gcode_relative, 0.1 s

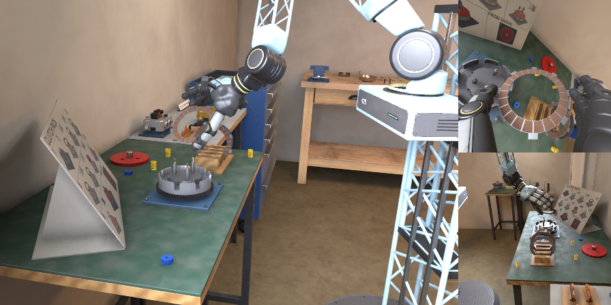R 671 -62 1053, 65 -39 -65, 7 -82 56, 143, tips 0 -86 177, 30 94 176, 0 81 179, -30 95 176. Base. Camera 664 1191 1353, -7 -95 -30, -100 6 3

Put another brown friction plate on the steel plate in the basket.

G91 G1 X4.0 Y14.9 Z-6.6 A4.7 B-4.5 C-2.3 S128.1
